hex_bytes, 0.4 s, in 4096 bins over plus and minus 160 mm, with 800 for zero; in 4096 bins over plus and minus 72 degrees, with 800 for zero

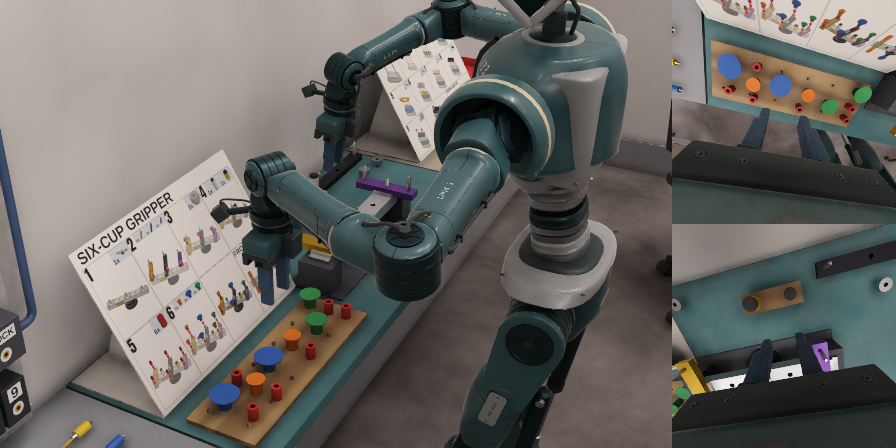R -9 884 1773, -10 99 7, 47 -1 88, 32. L -101 856 1257, 1 100 0, 45 0 90, 40. Base. Camera 1027, 0 50 86, 100 0 0

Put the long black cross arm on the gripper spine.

B4CBD19937FE8557FDC04800800800800800800A36800800800
